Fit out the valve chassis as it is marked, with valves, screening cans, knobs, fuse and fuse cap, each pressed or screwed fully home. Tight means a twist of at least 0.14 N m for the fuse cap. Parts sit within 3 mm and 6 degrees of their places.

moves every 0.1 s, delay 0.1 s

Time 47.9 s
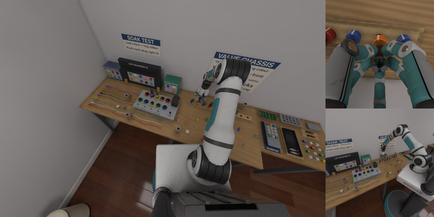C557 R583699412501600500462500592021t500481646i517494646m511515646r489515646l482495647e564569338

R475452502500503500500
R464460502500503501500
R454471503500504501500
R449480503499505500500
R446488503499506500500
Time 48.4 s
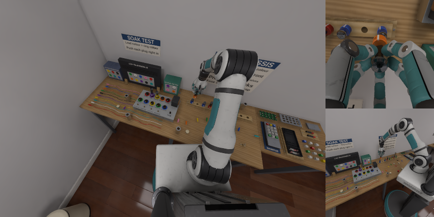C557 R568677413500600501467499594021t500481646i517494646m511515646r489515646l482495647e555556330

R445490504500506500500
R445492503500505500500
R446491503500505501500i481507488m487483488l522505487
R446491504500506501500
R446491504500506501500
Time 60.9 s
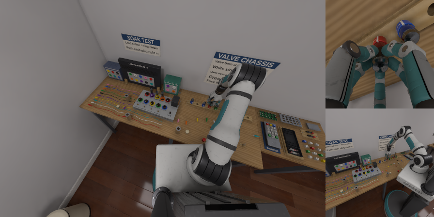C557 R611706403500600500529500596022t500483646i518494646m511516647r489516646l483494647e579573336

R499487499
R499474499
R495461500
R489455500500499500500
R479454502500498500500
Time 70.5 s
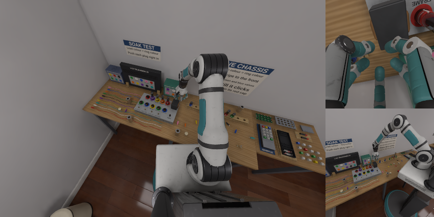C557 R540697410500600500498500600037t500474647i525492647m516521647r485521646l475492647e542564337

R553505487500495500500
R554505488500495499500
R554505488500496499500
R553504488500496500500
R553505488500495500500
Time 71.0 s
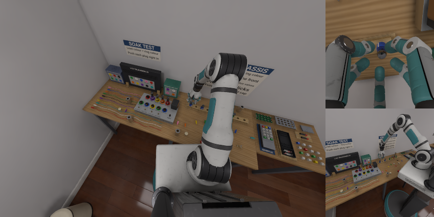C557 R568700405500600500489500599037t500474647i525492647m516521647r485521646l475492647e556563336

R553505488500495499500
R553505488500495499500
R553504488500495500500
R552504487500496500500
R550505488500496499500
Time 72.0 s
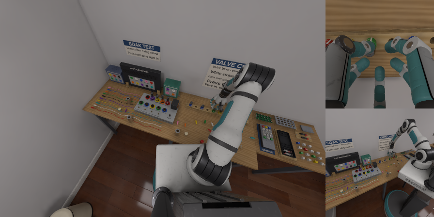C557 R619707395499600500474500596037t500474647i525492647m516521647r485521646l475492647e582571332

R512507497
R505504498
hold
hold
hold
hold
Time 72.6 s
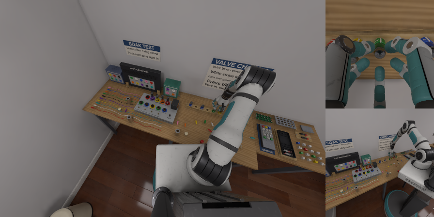C557 R623709394500600500472500596037t500474647i525492647m516521647r485521646l475492647e586574332

hold
R498499499
hold
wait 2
R501491503500494500500
R502485506500488500500
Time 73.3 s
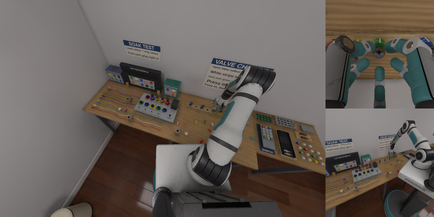C557 R623709394500600500472500596037t500474647i525492647m516521647r485521646l475492647e585574332

R503486507501485500500
R504495507501485500500
R503512506500486500500
R502529504500489500500
R501536503500493500500
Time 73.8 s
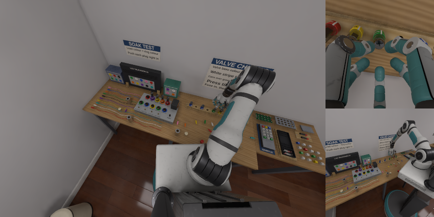C557 R624707398500600500449500586037t500474647i525492647m516521647r485521646l475492647e586575333

R501535501
R500527499
R499519498
R499509499
hold
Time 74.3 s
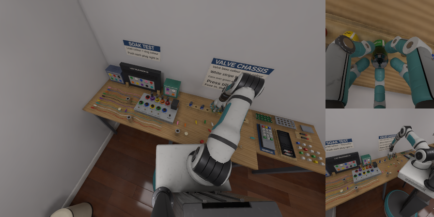C557 R625723398500600500444500583037t500474647i525492647m516521647r485521646l475492647e588587338

hold
Rt500502500i498500500m499498500r501499500l502501500
Rt500505500i495501500m497496500r503497500l505502500
Rm497496500l505502500
Rt500505500i495502500m497496500r502496500l506501500
Rt500505500i495502500m496495500r502496500l506501500
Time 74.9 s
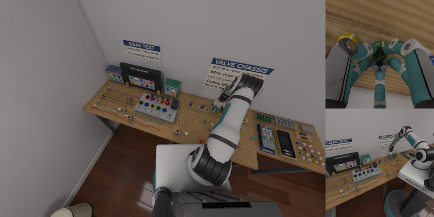C557 R625724398500600500444500583029t500478647i521493647m513518647r487519646l479494647e588588338

Rt500505500i495502500r502496500l506502500
Rt500500499i499500499m499499499r503496500l501500499
Rt500505497i491502495m495492495r505494496l509503495
Rt500511493i484505490m490486490r509488491l517505489
Rt500516491i478507486m486481486r512484487l523507485
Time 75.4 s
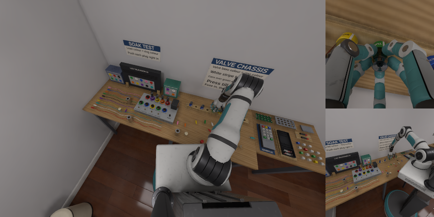C557 R625724398500600500444500583023t500480646i518494647m512516647r488516647l482494647e588588338

Ri479507487m486483487l522507486
Rr511485489l521507487
Rt500514493
hold
hold
R500486499
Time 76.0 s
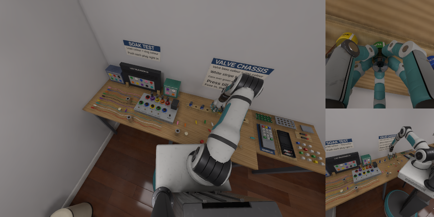C557 R625724398500600500444500583022t500482646i518495646m511515646r489515646l483494646e588588338

R500472499
R498457500
R494450499
R485448501
R474453502500499500500
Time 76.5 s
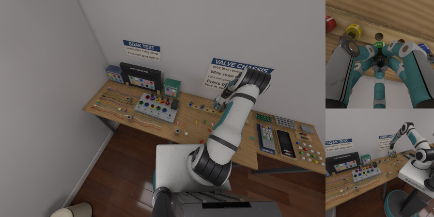C557 R624708398500600501444500583022t500482646i518495646m511515646r489515646l483494646e585576334

R462463503
R453473503499499501500
R447484504499499501500
R445492505500499500500
R445495505500498500500
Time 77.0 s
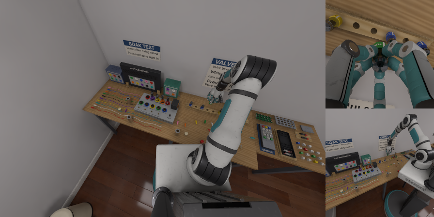C557 R603691400500600500443500582022t500482646i518495646m511515646r489515646l483494646e573561329

R445496504
R446496504
R446496504500499501500
R445495504t500514492i479505488m487482487r512485489l521506488
R445496505500499501500
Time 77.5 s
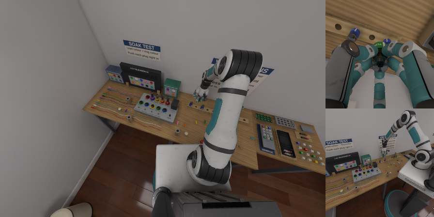C557 R574689403501600500441500581022t500482646i518495646m511515646r489515646l483494646e559557330

R445496505500498500500
R446496504
R446496504
R446495504501499501500
R446496504
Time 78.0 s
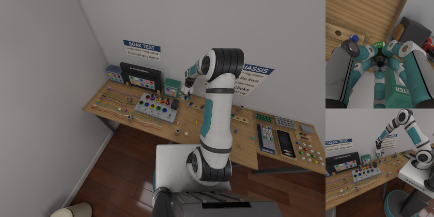C557 R544687405501600500440501580022t500482646i518494646m512515646r489515646l483494647e545556330

R446495505500499501500
R446496505500498501500
R446496504
R447496504500499500500
R447495504500499500500
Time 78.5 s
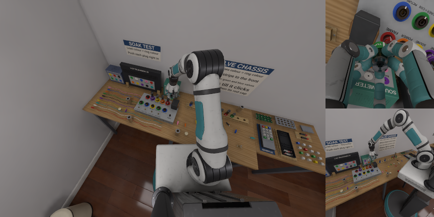C557 R514686407500600500438500578022t500482646i518494646m512515646r489515646l483494647e532558330

R446496505500499501500
R446496504500499501500
R446496504500499501500
R446495505500498501500
R447496505
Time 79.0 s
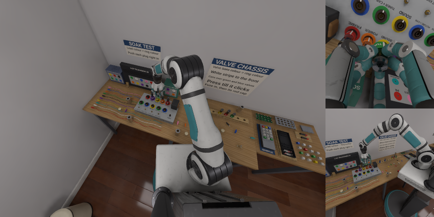C557 R485684410501600500436500577022t500482646i518494646m512515646r489515646l483494647e518564332

R447496504
R447498504501499500500
R448502504
R455510503500499501500
R464517502500499501500
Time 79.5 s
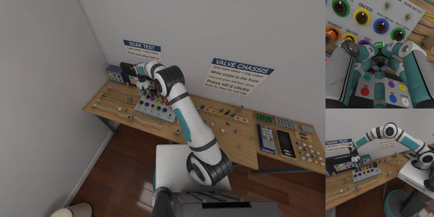C557 R455683412501600500434500576022t500482646i518494646m512515646r489515646l483494647e504577334

R476521502
R486522501
R494519499
R498514499m486483487r512486489l521505487
R500506499
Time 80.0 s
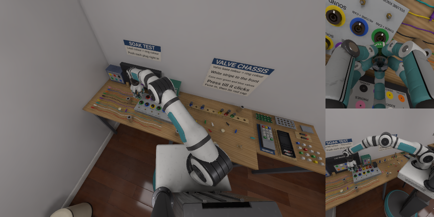C557 R443694413501600500434501575022t500482646i518494646m512515646r489515646l483494647e498592336

hold
hold
hold
R502499499
R503499499
R504499499
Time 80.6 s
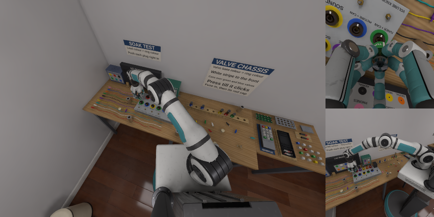C557 R443696413500600500434500575022t500482646i518494646m512515646r489515645l483494646e497593336

hold
hold
hold
R501508503
R501518507500499500500
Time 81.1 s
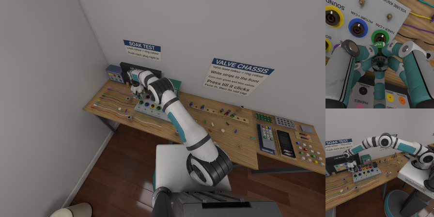C557 R443697414500600500434500575022t500482646i518494646m512515646r489515645l483494646e498593336

R501525508
R500525507
R500520503
R501513500
R501508498
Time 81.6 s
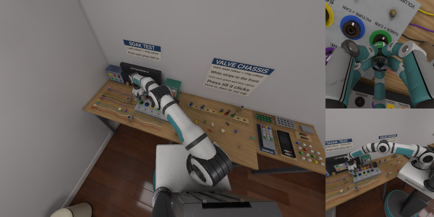C557 R443709417500600500433500574022t500482646i518494646m512515646r489515645l483494646e497607339

R501506498
R501503499
hold
hold
hold
R501503499
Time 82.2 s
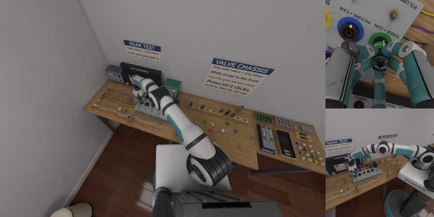C557 R443712417500600500433500574022t500482646i518494646m512515646r489515646l483494646e497609339

R501508499
R502511498
R502512498
R502515499t501514492i478505487m486483488r512486490l520505488
R502517498i479507487r511485489l521507487
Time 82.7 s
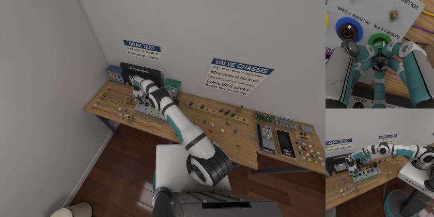C557 R442714418500600500433500574021t500482646i518494646m512515646r489515645l483494646e496612340

R502517498
R502515499
R502510499
R502503499
R502499499
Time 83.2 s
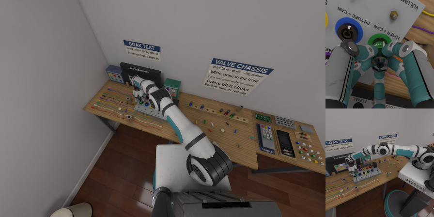C557 R442714418500600500433500574021t500481646i518494646m512515646r489515645l483494646e496613341

R502496499
R502495499
hold
hold
R502497499t500507496i489503494m493491494r506492495l511504494
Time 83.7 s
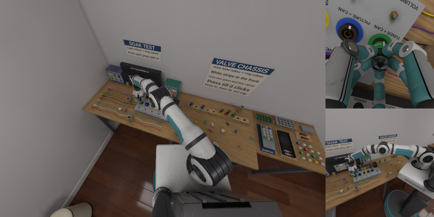C557 R443713417500600500433500574022t500481646i518495646m512515646r489515645l483494646e497610339

R502498499t500500499i499500500m500499500r500499500l501500500
Rt500499500i501500500m500501500r500501500l499500500
Rr500501500
Rt500499500i500500499m500501499r500501499l499500499
Ri500500499r499501499
Rt500497499i502499499m501502499r498502499l497499499
R501497499t500498500r498502500l497499500
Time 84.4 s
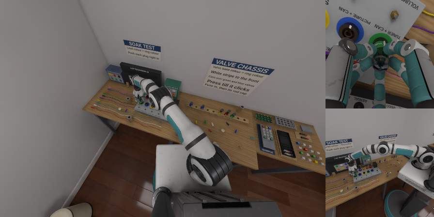C557 R443713417500600500433500574027t500479646i521494646m514517646r488517645l481494646e497610339

R501487498t500499500m501502500r499501500
R502474498t500499500i502499500m501502500l498499500
R505460498t500498500m501502500r499501501l497499500
R511453498t500498501r499502502l497499501
R522454498500501500500t500498501i501499501
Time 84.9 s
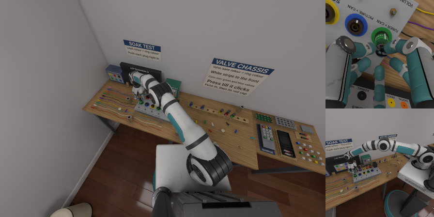C557 R444701417500600500433500574032t500476646i524493646m515520646r486519645l478492646e498602338

R535462497500502500500r499502501
R546476497500502500500l499500500
R552490496499502500500
R554500496499502500500
R554504496500503500500
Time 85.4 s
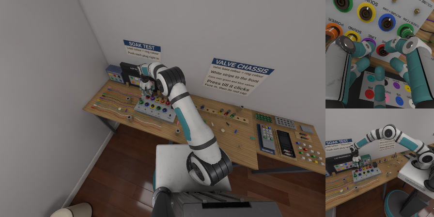C557 R466688416500600500436500577035t500475646i525492647m515520646r485521647l476492647e508579336

R554506496
R555506496500502499500
R555506496500503499500
R554506496500503500500
R554507496500502500500
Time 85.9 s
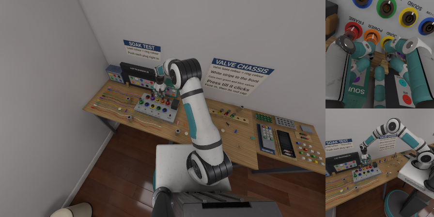C557 R494691415500600500439500580035t500475646i525492647m515520646r485521647l475492647e521569336

R554507496500502500500
R554507495500502499500
R554506496500503499500
R554506496
R554506496500502500500
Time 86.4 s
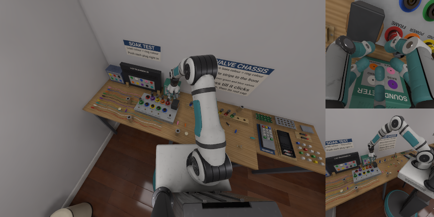C557 R523696414500600500443500582035t500475646i525492647m515520646r485521647l475492647e534566337

R554506496500503500500
R554506496500503500500
R554508496500502499500
R552508496500502499500
R547509497500502500500
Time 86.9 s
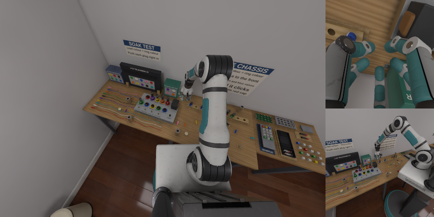C557 R551700413500600500446500584035t500475646i525492647m515520646r485521647l475492647e547566339

R541510497500502500500
R532513497
R524514498
R515513499501501499500
R507511498
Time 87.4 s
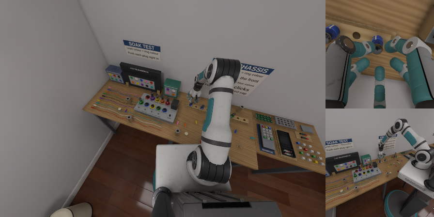C557 R569707412500600500448500586035t500475646i525492647m515520646r485521647l475492647e557571341

R502506498
R501502499500500500500
hold
R500499499
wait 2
R499499499
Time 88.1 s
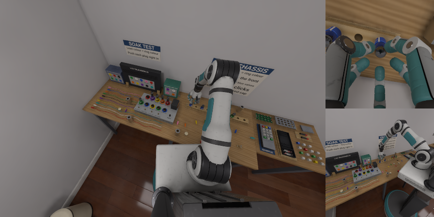C557 R570709412500600500449500586035t500475646i525492647m515520646r485521647l475492647e558573342

hold
R499499499
hold
hold
hold
R501503506
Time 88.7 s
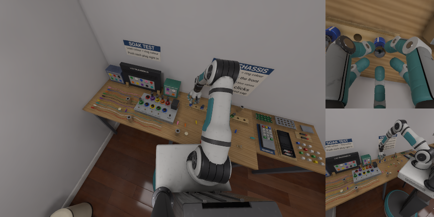C557 R570709412500600500449500586035t500475646i525492647m515520646r485521647l475492647e558573342

R502509512
R502522511
R501532506
R500530501
R500521500
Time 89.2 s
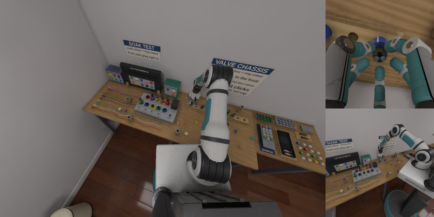C557 R570720416500600500449500586035t500475646i525492647m515520646r485521647l475492647e559582346

R500510499
hold
R501499499
Rt500501500i498501500m499500501r501498500l502501500
Rt500505500i495502500m497497501r503496500l505502500
Ri495502500r503496500
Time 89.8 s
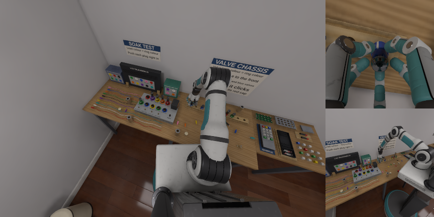C557 R570724416500600500449500586035t500475646i524492647m515520646r485521647l476492647e559586348

Rt500505500i494502500m497495500r503495500l505502500
Rt500505500i494502500m496495500r503495500l505502500
Rt500505500i494502500m496495500r504495500l505502500
Rt500503498i495502497m497496497r503496497l505501497
Rt500508495i487504492m492489492r508489492l513504493
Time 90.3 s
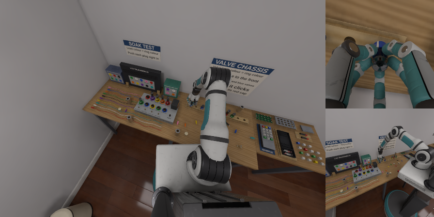C557 R570724416500600500449500586024t500481647i519494648m512517648r488516648l481494648e559586348

Rt500513491i480507486m488483486r513483486l520506487
Rt500514492i479507486m487482487r513482487l520507487
Rm488483488r513483487
hold
Ri480507488l520506488
hold
